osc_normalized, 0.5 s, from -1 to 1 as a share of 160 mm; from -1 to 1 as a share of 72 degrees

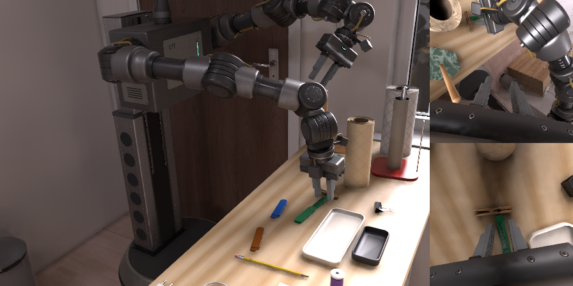R 714 -159 802, 6 12 -99, 99 -14 4, 28. L 629 -8 1085, -34 -54 -77, -51 -58 64, 34. Camera 1062 -1145 1409, -54 75 -39, 83 56 -7

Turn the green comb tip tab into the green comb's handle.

[0.003, 0.000, -0.070, 0.000, 0.000, 0.000, 0.49, 0.000, 0.000, 0.000, 0.000, 0.000, 0.000, 0.38]
